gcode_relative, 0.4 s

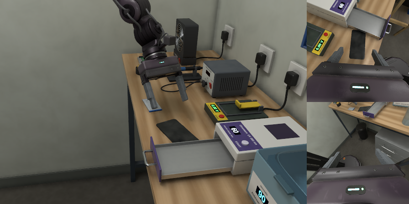R 466 -68 193, -17 77 -62, 97 2 -23, 110. L 452 522 81, 57 -29 -77, -45 -89 0, 90. Camera 785 -47 441, -49 72 -49, 82 57 2

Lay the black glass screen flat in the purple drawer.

T1 G91 G1 X0.0 Y-0.1 Z0.0
T2 G91 G1 X3.5 Y-1.2 Z-3.1
